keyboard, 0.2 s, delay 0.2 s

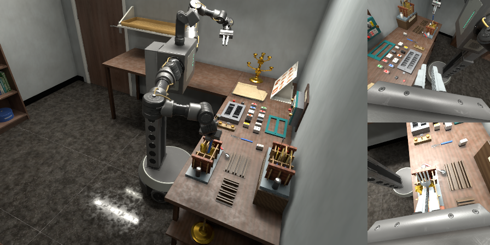R 206 817 1005, 24 79 57, 92 0 -39, 5. L 370 575 1916, -14 61 -78, -98 3 20, 15. Base. Camera 1063, 3 58 81, 100 -6 0

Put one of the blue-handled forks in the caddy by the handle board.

R> a1 f4 x5
